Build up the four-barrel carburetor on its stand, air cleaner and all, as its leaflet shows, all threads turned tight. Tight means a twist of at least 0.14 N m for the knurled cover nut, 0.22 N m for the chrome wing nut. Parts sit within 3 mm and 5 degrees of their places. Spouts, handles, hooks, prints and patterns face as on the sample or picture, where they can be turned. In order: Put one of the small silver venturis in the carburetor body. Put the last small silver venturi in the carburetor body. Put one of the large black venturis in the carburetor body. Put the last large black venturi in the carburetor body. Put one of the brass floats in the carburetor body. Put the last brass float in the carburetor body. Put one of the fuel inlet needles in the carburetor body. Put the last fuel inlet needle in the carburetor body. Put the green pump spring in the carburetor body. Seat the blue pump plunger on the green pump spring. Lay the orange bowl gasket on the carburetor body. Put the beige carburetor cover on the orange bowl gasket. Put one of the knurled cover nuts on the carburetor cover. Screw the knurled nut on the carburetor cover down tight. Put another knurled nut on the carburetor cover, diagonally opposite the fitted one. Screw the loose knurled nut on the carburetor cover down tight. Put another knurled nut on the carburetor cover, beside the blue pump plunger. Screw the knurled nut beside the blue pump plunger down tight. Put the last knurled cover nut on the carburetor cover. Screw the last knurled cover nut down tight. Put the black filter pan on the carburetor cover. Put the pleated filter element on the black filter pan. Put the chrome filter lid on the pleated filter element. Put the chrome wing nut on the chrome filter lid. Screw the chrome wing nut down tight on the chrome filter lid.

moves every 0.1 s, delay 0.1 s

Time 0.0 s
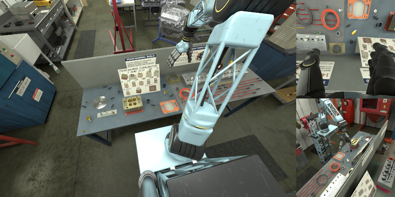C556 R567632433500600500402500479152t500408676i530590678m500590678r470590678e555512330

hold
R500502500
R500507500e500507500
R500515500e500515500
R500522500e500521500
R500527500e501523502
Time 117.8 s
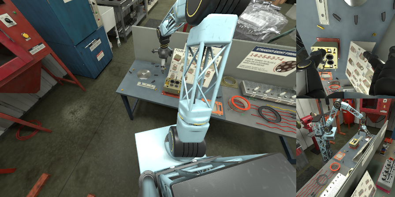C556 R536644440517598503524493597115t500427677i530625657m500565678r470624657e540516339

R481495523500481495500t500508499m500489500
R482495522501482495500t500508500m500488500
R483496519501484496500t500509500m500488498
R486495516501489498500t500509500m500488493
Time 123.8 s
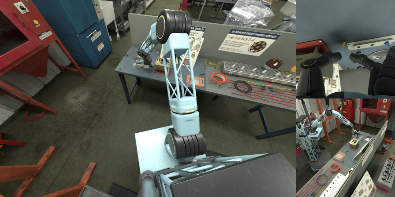C557 R501683483516588545414490550021t500476658i530625657m500521660r470625657e525546367

hold
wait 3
R502500498
hold
hold
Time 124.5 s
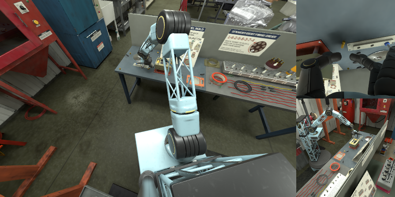C557 R501683483516588545414490550021t500476658i530625657m500521660r470625657e524546368

hold
R501503499
R501506499
R501512500
R502515500
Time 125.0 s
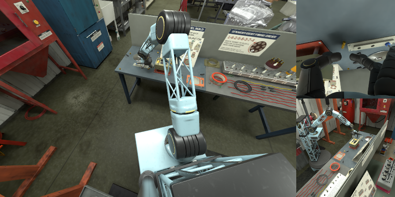C557 R501685483516588545414490550021t500476658i530625657m500521660r470625657e524548368

R502519500
R501520500
R500518500
R501514499
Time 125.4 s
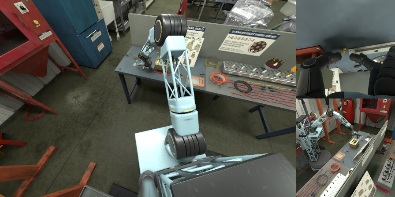C557 R501691484516588545414490550021t500476658i530625657m500521660r470625657e522551371

R501509498
R500505499
R500502499
R501501499
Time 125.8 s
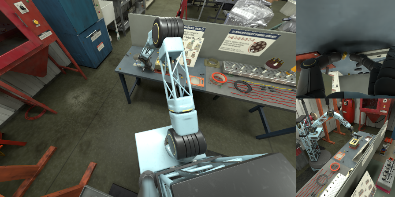C557 R501695484516588545414490550021t500477658i530625657m500521660r470625657e520553372

Rt500502500m500498500
Rt500505500m500495500
hold
Rt500504500m500495500
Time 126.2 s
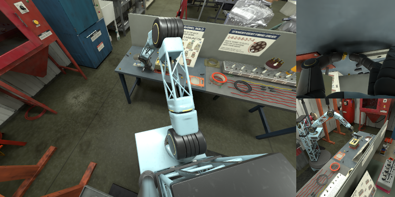C557 R501696484516588545414490550016t500479658i530625657m500518660r470625657e520553372

Rt500503500m500495500
Rt500503500m500495500
Rt500503500m500495500
Rt500504500m500495500
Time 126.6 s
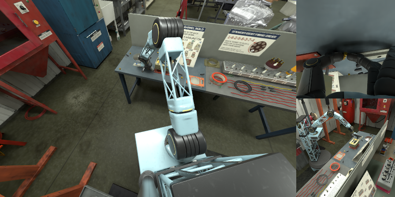C557 R501696484516588545414490550007t500482658i530625657m500513660r470625657e520553372

Rt500499500m500499500
Rt500501498i500499501m500498498r500498501
Rt500503497i500496504m500495496r500495504
Rt500503498i500492507m500496497r500493506
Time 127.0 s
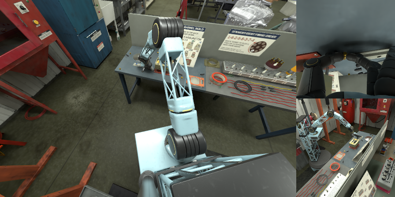C557 R501696484516588545414490550005t500483658i530624658m500511660r470623658e520553372

Rt500504498i500491507m500494497r500492506
Ri500492507m500495498r500492506
Rt500502499i500494504m500497499r500492506
Rt500503499i500493505m500496499r500492505
